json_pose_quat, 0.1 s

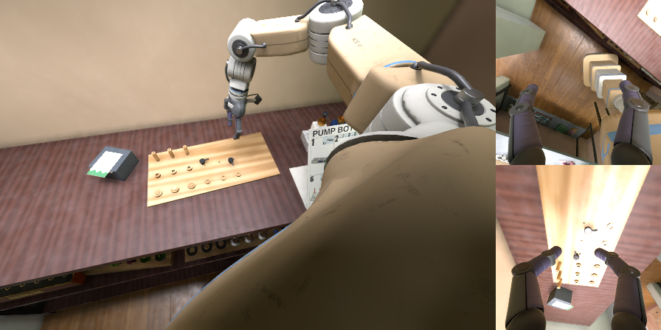R 460 -412 974, 13 11 -99, -87 48 -6, 52, tips 0 -35 146, 0 34 146. L 355 311 1280, 0 0 -100, 0 -100 0, 126, tips 0 75 146, 0 -74 147. Base. Head -48 53. Camera 66 -56 1466, 40 -44 -80, -74 -67 0
{"right": {"position": [0.460, -0.412, 0.974], "rotation": [0.084, -0.507, 0.857, 0.017], "gripper": 0.052, "thumb": [0.000, -0.035, 0.146], "index": [0.000, 0.034, 0.146]}, "left": {"position": [0.355, 0.311, 1.280], "rotation": [0.000, -1.000, -0.001, 0.001], "gripper": 0.126, "thumb": [0.000, 0.075, 0.146], "index": [0.000, -0.074, 0.147]}, "base": [0.000, 0.000, 0.000], "head": [-0.839, 0.930]}

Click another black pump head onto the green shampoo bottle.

{"right": {"position": [0.497, -0.357, 0.951], "rotation": [0.105, -0.432, 0.895, 0.032]}}
